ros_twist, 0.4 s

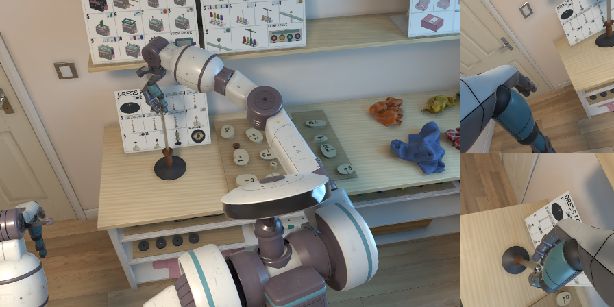R 885 99 1158, -41 -21 -89, 79 40 -46, 24, tips 21 36 153, 30 80 155, 6 80 154. L 503 597 1106, 0 0 -100, -100 0 0, 119, tips 22 14 152, 30 -130 154, 6 -130 154. Base. Camera -305 301 2150, 63 -27 -73, -38 -92 1

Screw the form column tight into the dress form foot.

right_twist: {linear: {x: -0.001, y: 0.011, z: -0.001}, angular: {x: 0.00, y: 0.01, z: 1.42}}
right_gripper: {position: 0.024}
right_thumb: {thumb_x: 0.000, thumb_y: 0.000, thumb_z: 0.000}
right_index: {index_x: 0.000, index_y: 0.000, index_z: 0.000}
right_middle: {middle_x: 0.000, middle_y: 0.000, middle_z: 0.000}
left_twist: {linear: {x: 0.000, y: 0.000, z: 0.000}, angular: {x: 0.00, y: 0.00, z: 0.00}}
left_gripper: {position: 0.119}
left_thumb: {thumb_x: 0.000, thumb_y: 0.000, thumb_z: 0.000}
left_index: {index_x: 0.000, index_y: 0.000, index_z: 0.000}
left_middle: {middle_x: 0.000, middle_y: 0.000, middle_z: 0.000}
cmd_vel: {linear: {x: 0.000, y: 0.000}, angular: {z: 0.000}}
